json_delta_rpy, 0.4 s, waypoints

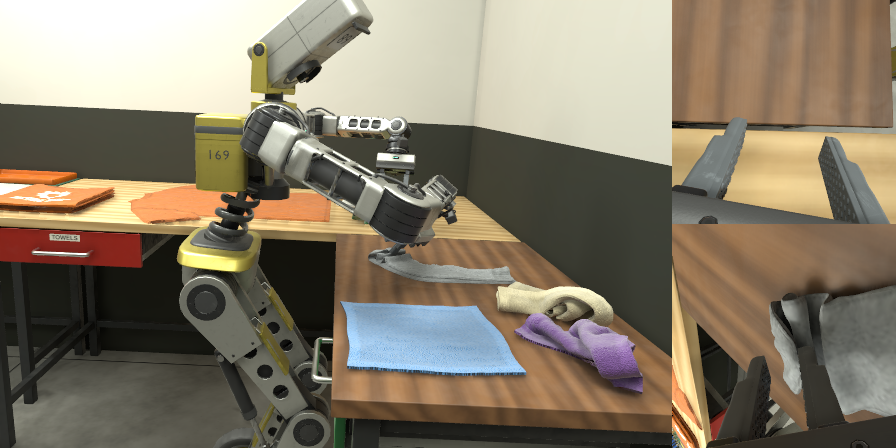R 335 11 847, -35 60 -72, 36 -62 -69, 23. L 368 291 919, -10 -46 -88, -98 22 0, 55. Base. Camera 134 -1266 1184, 5 97 -22, 100 -4 5

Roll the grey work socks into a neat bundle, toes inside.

{"right": {"position": {"x": -5.6, "y": 8.7, "z": -9.9}}, "base": {"forward": -0.1, "left": 0.0, "turn_left": 0.0}}
